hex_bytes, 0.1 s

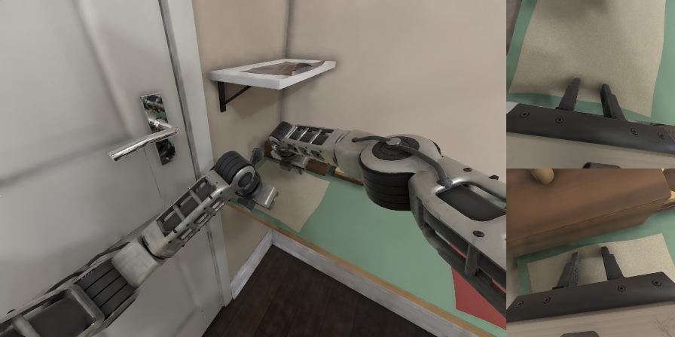R 150 389 571, 33 82 47, 81 0 -58, 37. L 30 391 404, 31 84 45, 82 0 -57, 37. Base. Head 0 34. Camera 407, 0 56 83, 100 0 0

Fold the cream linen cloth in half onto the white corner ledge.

7FF804817800800800AA5800800800800800800AAC800800800800800
